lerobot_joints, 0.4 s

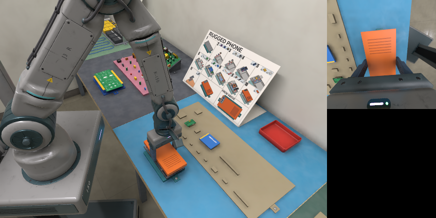R joints -15 33 -1 134 1 13 73, 401 87 869, 0 0 -100, -86 -50 0, 79. Torso joints 576. Base. Camera 380 -394 1523, 3 74 -68, 100 -4 0
{"j1.pos": -15.0, "j2.pos": 32.8, "j3.pos": -0.7, "j4.pos": 134.3, "j5.pos": 1.4, "j6.pos": 13.0, "j7.pos": 72.9, "grip.pos": 72, "t1.pos": 576.3, "forward.pos": 0.0, "left.pos": 0.0, "turn_left.pos": 0.0}

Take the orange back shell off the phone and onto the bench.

{"j1.pos": -3.8, "j2.pos": 33.4, "j3.pos": 0.1, "j4.pos": 127.2, "j5.pos": -0.5, "j6.pos": 19.6, "j7.pos": 64.4, "grip.pos": 63, "t1.pos": 576.3, "forward.pos": 0.0, "left.pos": 0.0, "turn_left.pos": 0.0}
